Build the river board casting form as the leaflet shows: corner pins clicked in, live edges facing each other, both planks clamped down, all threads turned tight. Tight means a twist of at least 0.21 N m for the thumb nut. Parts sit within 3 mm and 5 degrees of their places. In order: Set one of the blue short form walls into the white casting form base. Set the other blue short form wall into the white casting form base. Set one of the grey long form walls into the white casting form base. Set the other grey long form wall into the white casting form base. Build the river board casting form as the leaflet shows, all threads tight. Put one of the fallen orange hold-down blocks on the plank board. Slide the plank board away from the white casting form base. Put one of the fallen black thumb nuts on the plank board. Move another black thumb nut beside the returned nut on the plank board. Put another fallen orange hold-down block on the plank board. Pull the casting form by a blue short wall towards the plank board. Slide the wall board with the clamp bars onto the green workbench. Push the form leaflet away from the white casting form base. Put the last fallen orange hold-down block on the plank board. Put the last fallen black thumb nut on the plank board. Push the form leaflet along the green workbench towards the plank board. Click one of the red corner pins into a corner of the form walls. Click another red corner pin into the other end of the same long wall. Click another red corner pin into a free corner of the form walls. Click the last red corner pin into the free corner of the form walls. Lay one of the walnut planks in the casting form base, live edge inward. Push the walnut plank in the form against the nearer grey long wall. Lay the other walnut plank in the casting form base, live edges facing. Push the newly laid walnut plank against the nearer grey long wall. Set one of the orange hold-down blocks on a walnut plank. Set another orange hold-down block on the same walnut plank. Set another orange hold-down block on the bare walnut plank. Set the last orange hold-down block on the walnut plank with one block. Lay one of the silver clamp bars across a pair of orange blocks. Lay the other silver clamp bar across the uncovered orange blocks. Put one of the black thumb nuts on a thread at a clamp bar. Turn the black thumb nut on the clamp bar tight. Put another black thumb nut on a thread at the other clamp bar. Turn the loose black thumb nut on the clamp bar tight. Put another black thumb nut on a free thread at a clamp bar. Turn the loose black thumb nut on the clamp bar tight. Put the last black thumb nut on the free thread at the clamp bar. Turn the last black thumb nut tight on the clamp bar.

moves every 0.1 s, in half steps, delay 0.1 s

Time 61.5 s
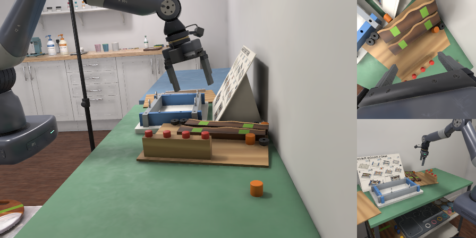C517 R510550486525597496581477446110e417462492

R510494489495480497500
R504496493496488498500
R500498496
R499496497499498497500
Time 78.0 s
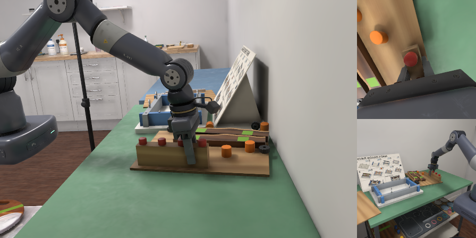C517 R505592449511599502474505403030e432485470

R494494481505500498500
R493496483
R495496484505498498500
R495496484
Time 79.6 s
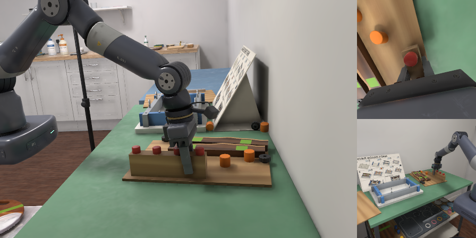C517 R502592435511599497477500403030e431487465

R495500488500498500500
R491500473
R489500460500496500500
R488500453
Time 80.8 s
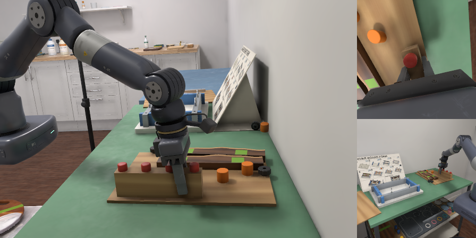C517 R498592411511599498484500401030e428493452

R488496449
R489496452501498498500
R489496452500496500500
R488496453500496500500
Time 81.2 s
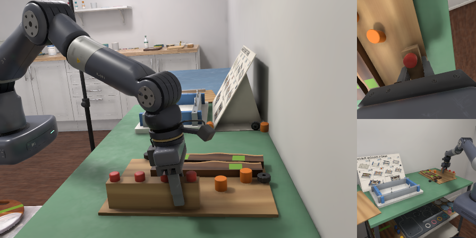C517 R495593400511599499487500401030e426497447

R488494453
R488494453501498498500
R493494462501496498500
R494494472
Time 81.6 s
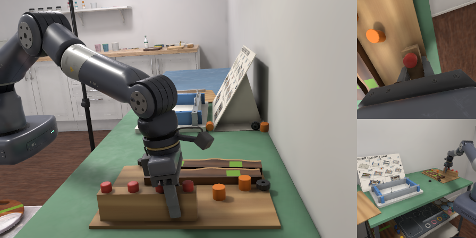C517 R493593391511599499489500401030e425503441

R495494484
R497494494
hold
hold
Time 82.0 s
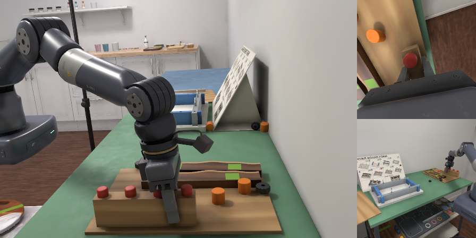C517 R493593387511599499490500400030e424506439

R499494502500500500511
hold
R499496502
hold
R497498501
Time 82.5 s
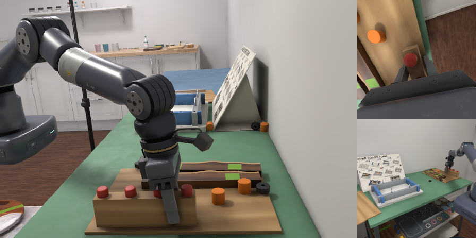C517 R493592387511599499490500400041e425506439

R497486501
R497468501
R498442504
R498422504
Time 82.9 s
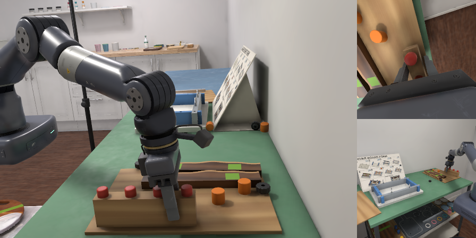C517 R493589387511599499490500400041e424505439

R498420504
R498432508
R497452528500498500500
R495468554499496502500
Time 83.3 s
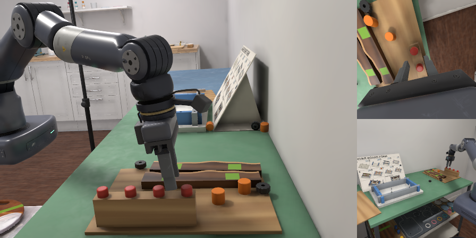C517 R493573387511599499490500400041e422497441

R492490581500496504500
R492504602500494504500
R490512610500494504500
R489514612500494504500
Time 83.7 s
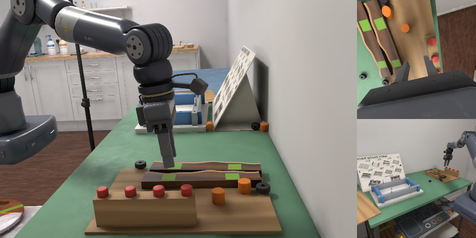C517 R492570404509600499494500400041e421484451

R489514607501492503500
R489514607501492503500
R490514610502494505500
R490514610502494505500
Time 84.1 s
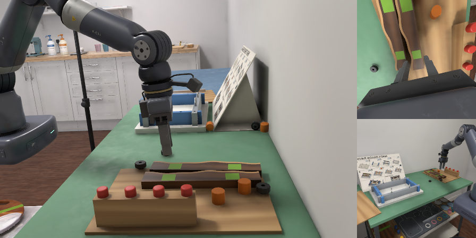C517 R490574428507600499499499400041e420474463

R489516612500494504500
R491516608500494504500
R489516607502492505500
R490518605503492504500
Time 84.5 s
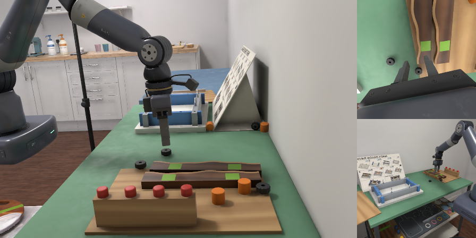C517 R488578452503600499504499400041e421469474

R491524595501494503500
R493532582501496503500
R494532551
R497528523502498501500
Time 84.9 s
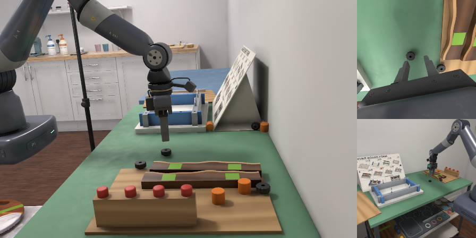C517 R486583473500600499508499400041e423469484

R497516505
hold
R497500501
hold
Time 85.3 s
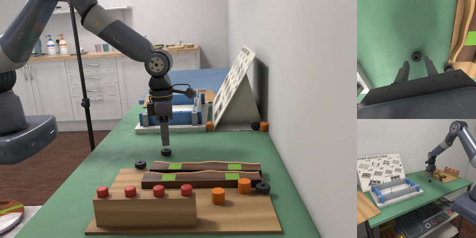C517 R486587476499600500509500400041e425471485

hold
hold
R498488499
R498476499
R498472499
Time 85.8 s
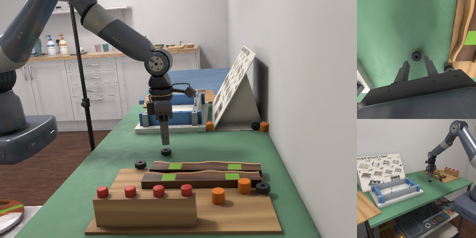C517 R486586476499600500509500400041e424470485

R498476499
R498494499
R498514499
R498524499
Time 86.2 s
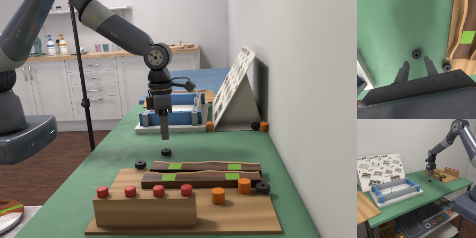C517 R486583476500600500509500400041e423468486

R498520499
R498512499
R498506499
hold
